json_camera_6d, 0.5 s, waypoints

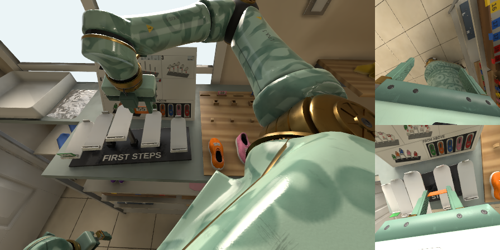R -139 -49 419, -7 40 91, 100 2 6, 43. L -322 435 468, 0 65 76, 65 -58 50, 110. Base. Head -50 49. Camera 1299, 0 -65 -76
{"right": {"position": [-0.139, -0.049, 0.419], "rotation": [-0.007, -0.914, 0.405, 0.998, 0.021, 0.064], "gripper": 0.043}, "left": {"position": [-0.322, 0.435, 0.468], "rotation": [-0.762, -0.490, 0.424, 0.648, -0.575, 0.499], "gripper": 0.110}, "base": [0.000, 0.000, 0.000], "head": [-0.866, 0.857]}

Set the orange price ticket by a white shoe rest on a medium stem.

{"right": {"position": [-0.258, -0.003, 0.358], "rotation": [-0.029, -0.919, 0.394, 0.994, 0.016, 0.112], "gripper": 0.033}, "left": {"position": [-0.322, 0.435, 0.468], "rotation": [-0.762, -0.490, 0.424, 0.648, -0.576, 0.498], "gripper": 0.110}, "base": [0.000, 0.000, 0.000], "head": [-0.866, 0.858]}
